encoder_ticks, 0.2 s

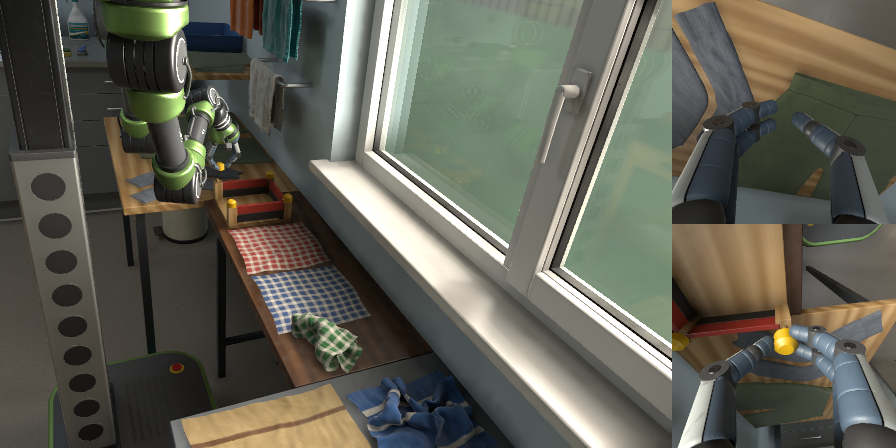R joints -67 23 92 -30 -89 -115, 344 293 145, -5 21 -98, -100 0 5, 17, tips 0 -17 144, 12 14 145, -12 19 146. L joints 75 13 112 -16 -88 -160, 181 702 172, 0 0 -100, -17 99 0, 16, tips 0 17 146, 12 -15 146, -12 -15 146. Torso joints 629. Base. Camera -39 -1247 822, 41 77 -48, 90 -42 10
1289,2306,3095,1711,1041,742,17,0,-17,144,12,14,145,-12,19,146,2901,2196,3317,1869,1052,231,16,0,17,146,12,-15,146,-12,-15,146,629,0,0,2048

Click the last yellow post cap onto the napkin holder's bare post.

1287,2307,3095,1710,1040,743,2,0,0,137,12,5,142,-12,-1,138,2904,2197,3317,1871,1053,229,16,0,17,145,12,-16,147,-12,-16,147,629,0,0,2048
